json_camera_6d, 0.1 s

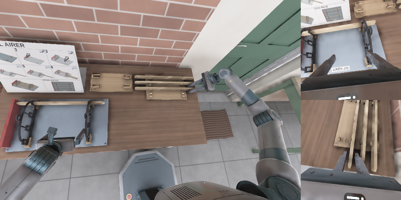R 300 -82 1047, -65 32 69, -8 -93 35, 34. L -418 166 718, -20 -16 97, 98 -1 20, 128. Base. Camera 1755, 18 -36 -92
{"right": {"position": [0.300, -0.082, 1.047], "rotation": [-0.756, -0.169, -0.632, -0.083, -0.933, 0.349], "gripper": 0.034}, "left": {"position": [-0.418, 0.166, 0.718], "rotation": [0.024, -0.988, -0.155, 0.980, -0.008, 0.198], "gripper": 0.128}, "base": [0.000, 0.000, 0.000]}

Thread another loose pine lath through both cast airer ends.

{"right": {"position": [0.300, -0.083, 1.047], "rotation": [-0.752, -0.169, -0.637, -0.083, -0.935, 0.346], "gripper": 0.000}, "left": {"position": [-0.418, 0.166, 0.718], "rotation": [0.024, -0.988, -0.155, 0.980, -0.008, 0.198], "gripper": 0.128}, "base": [0.000, 0.000, 0.000]}
